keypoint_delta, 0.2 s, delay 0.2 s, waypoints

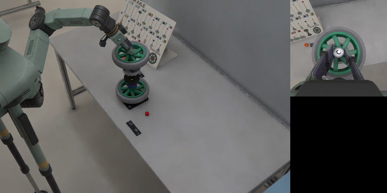R -77 984 1174, 46 87 20, 41 0 -91, 32. Base. Camera 1334, 0 75 66, 100 0 0

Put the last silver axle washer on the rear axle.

R500500500496500511505501489 B500500500
